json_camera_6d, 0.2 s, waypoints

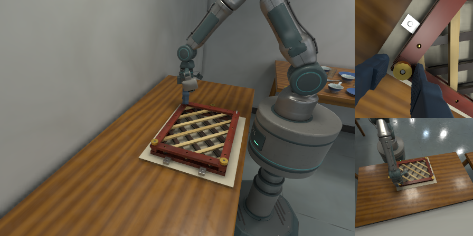R 43 -86 1027, -1 88 47, -2 47 -88, 41. Base. Camera 576, 2 -83 -56
{"arm": {"position": [0.043, -0.086, 1.027], "rotation": [1.000, 0.021, -0.013, -0.022, 0.469, -0.883], "gripper": 0.041}, "base": [0.000, 0.000, 0.000]}

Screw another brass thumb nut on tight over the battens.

{"arm": {"position": [0.051, -0.087, 1.029], "rotation": [0.893, -0.244, 0.377, 0.448, 0.415, -0.792], "gripper": 0.041}, "base": [0.000, 0.000, 0.000]}
